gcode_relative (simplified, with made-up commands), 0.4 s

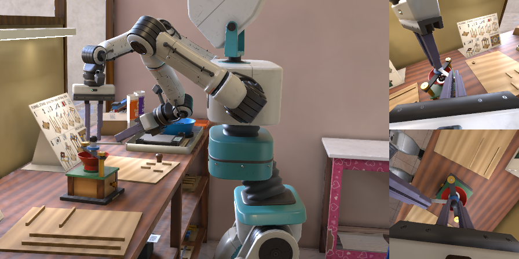R 505 -37 201, 1 1 -100, 97 25 1, 22. L 422 -66 195, 78 -39 -48, -45 -89 0, 6. Base. Camera 170 1712 573, 1 -98 -19, -100 -1 3

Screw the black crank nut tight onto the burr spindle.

T1 G91 G1 X0.0 Y0.0 Z0.0 A0.2 B0.1 C-22.9 S32.9
T2 G91 G1 X0.0 Y0.0 Z0.0 A0.0 B0.0 C0.0 S0.0
